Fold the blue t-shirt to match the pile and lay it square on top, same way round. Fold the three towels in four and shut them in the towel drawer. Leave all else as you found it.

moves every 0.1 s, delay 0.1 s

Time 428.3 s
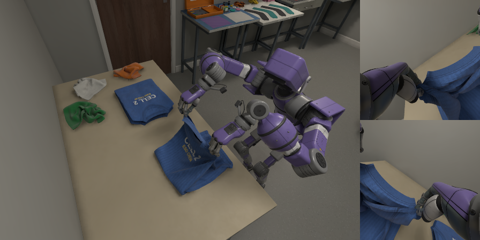C547 R510668420481598490414479454000t515547621i523555625m505554624r488550622e546649508 L537668369481598490586521546000t515454620i519441626m504442625r488449622e622666352

B493500500
B494500500
B494500500
B495500500
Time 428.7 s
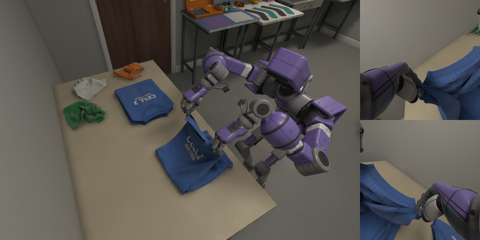C547 R513668421481598490414479454000t515547621i523555625m505554624r488550622e549649509 L540668370481598490586521546000t515454620i519441626m504442625r488449622e625666353

B496500500
B497500500
B497500500
hold
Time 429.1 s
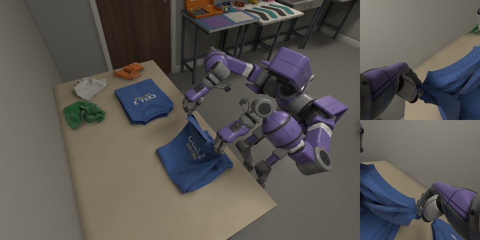C547 R514668422481598490414479454000t515547621i523555625m505554624r488550622e551649510 L541668371481598490586521546000t515454620i519441626m504442625r488449622e627666354

B498500500
hold
hold
hold
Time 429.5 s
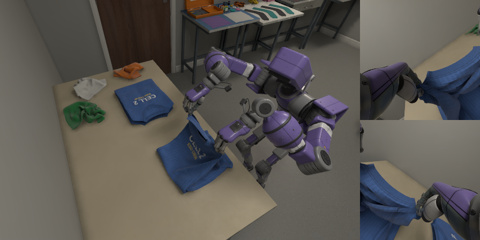C547 R515668422481598490414479454000t515547621i523555625m505554624r488550622e551649511 L542668372481598490586521546000t515454620i519441626m504442625r488449622e627666354

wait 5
R502502501 L502502501
R504505501499500501500 L504505502499500501500
R506509502499500502500 L506509502499500502500
R507512503499500503500 L507512502499500502500
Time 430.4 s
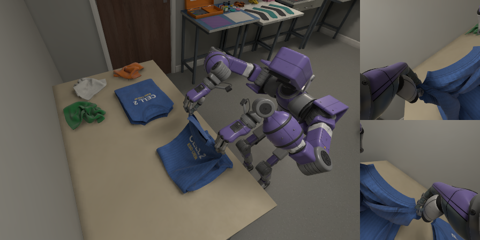C547 R516669422481598490414478454000t515547621i523555625m505554624r488550622e551649511 L543669372481598490586521546000t515454620i519441626m504442625r488449622e628667354

R509515504498500503500 L509515503499500503500
R511517504498500503500 L511517505498500503500
R512519505498500503500 L511519505498500504500
R512520504498500503500 L511519504498500504500
